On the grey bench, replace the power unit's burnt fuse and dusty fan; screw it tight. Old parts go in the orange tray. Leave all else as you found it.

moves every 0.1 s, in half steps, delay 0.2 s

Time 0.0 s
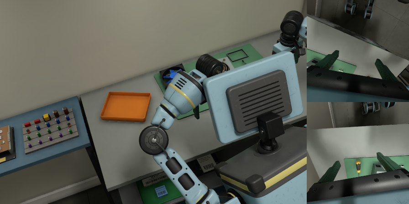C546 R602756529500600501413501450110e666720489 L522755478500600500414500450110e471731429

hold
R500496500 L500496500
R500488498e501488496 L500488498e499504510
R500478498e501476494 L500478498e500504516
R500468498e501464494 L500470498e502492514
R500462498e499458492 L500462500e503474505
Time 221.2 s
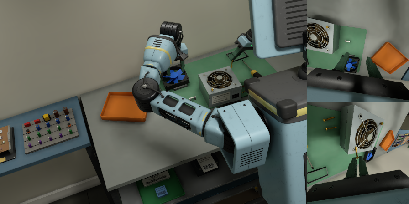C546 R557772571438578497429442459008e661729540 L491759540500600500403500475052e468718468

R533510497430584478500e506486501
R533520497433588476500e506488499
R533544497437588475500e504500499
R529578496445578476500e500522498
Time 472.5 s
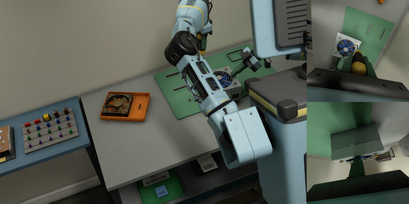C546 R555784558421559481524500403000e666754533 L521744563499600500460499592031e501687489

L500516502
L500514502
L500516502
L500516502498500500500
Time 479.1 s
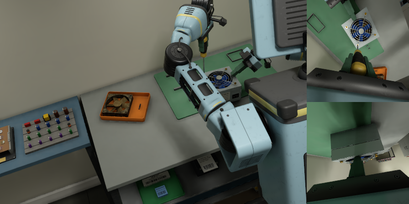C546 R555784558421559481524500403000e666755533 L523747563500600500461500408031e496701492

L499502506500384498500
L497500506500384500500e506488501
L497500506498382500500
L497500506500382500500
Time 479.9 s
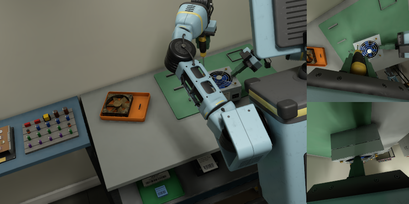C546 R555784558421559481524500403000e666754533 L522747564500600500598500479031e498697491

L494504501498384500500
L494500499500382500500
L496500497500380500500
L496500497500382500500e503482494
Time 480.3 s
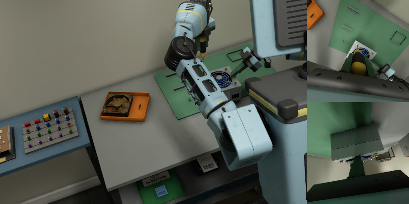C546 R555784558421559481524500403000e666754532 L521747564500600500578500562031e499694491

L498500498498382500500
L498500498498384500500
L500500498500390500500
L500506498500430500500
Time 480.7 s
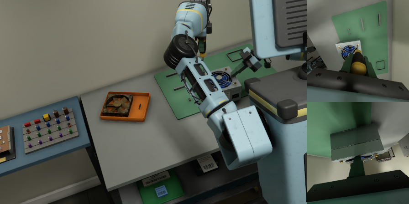C546 R555784558421559481524500403000e666754533 L521747563500600500490500600031e499690489

L500510500500482500500
L499510504500546500500
L499506506500594500500e499510504
L499506508500616500500
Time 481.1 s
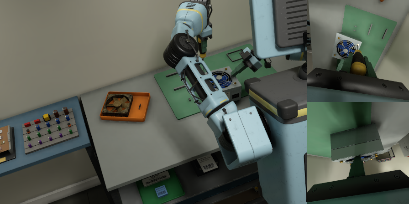C546 R555784558421559481524500403000e666754533 L521747563500600500474500597031e499690489

L499506508500618500500
L501506506502620500500
L501506506502620500500
L503506505502618500500
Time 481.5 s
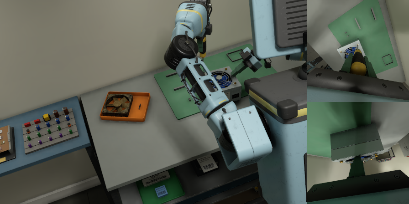C546 R555784558421559481524500403000e666755533 L521747564500600500547500588031e499692490

L503506505502618500500
L503506505500620500500e498510502
L504506503500620500500
L504506503502620500500
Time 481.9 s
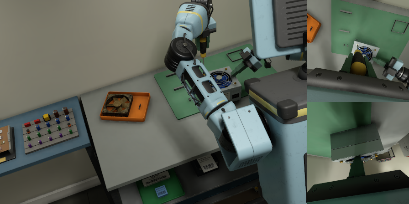C546 R555784558421559481524500403000e666755533 L522748564500600500598500519031e499695491

L502506500500622498500
L500506500500620498500
L500506498502618500500
L500506498502620500500e490506497
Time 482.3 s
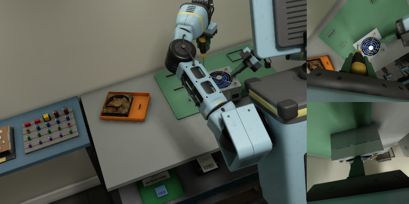C546 R555784558421559481524500403000e666754533 L523748564500600500577500436031e498698492

L500506498500620500500
L498506498500620500500
L498506498500620500500
L496506497500620500500
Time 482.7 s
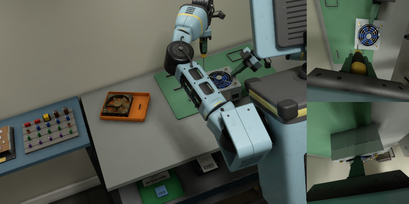C546 R555784558421559481524500403000e666754533 L523748563500600500499500400031e497699491

L496506499500620500500
L494506499500618500500e492506497
L494506501500610500500
L496506501500570500500
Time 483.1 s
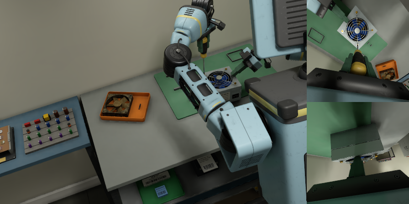C546 R555784558421559481524500403000e666754533 L523748562500600500416500446031e495701491

L498506502500526500500
hold
hold
L500502502
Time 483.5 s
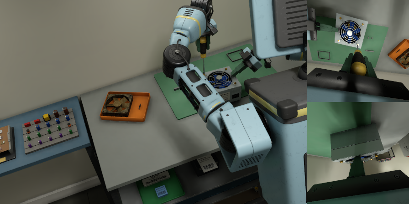C546 R555784558421559481524500403000e666755533 L522748562500600500403500475031e494702491

L500496502500494500500
L502496502500452500500
L503496505500406500500
L503500505498386500500
L503500505498384500500e510486501
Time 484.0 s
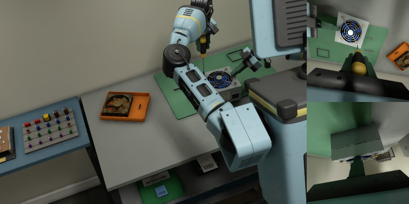C546 R555784558421559481524500403000e666755533 L522747562500600500408500461031e495702491

L501500504500382500500
L501500506500382500500
L499502506500384498500
L499500506500382498500
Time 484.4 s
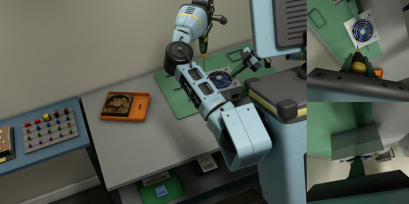C546 R555784558422559481524500403000e666754533 L523747563499600500471500404031e496699491

L497500506500382500500
L497502506498382500500e508488501
L497500506498382500500
L495500505500382500500
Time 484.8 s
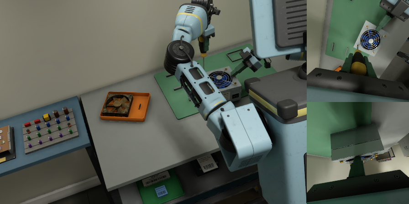C546 R555784558421559481524500403000e666754533 L523747564500600500555500417031e497698491

L495500503500382500500
L496500501500382500500
L496500501500384500500
L494500501498384500500e507484497
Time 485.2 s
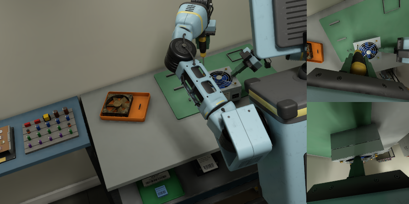C546 R555784558421559481524500403000e666755533 L522747564500600500600500491031e498696491

L494502499498382500500
L496500499500384500500
L498502498500382500500
L496500497500382500500
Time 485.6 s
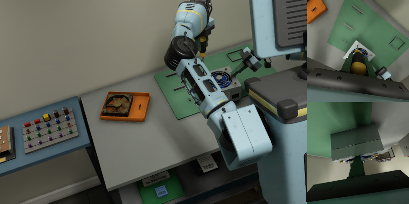C546 R555784558422559481524501403000e666754533 L521747564500600500570500571031e499693490

L499500496498384500500
L498502498498390500500e508482497
L500506498500432500500
L500508502500484500500
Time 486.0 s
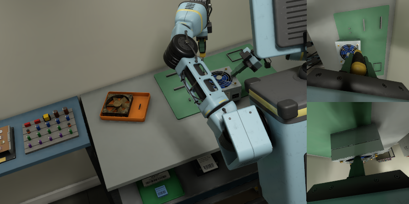C546 R555784558421559481524500403000e666754533 L521747563500600500490500599031e499691489

L499508504500544500500
L499508506500592502500
L499508506502616500500
L499508508500620500500
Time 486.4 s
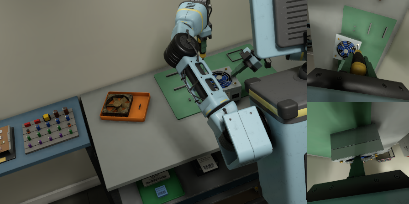C546 R555784558421559481524500403000e666754533 L521748563500600500483500599031e499690490

L501508508500620500500
L501508506502620500500
L503508505502620500500
L503508505502620500500e496512501
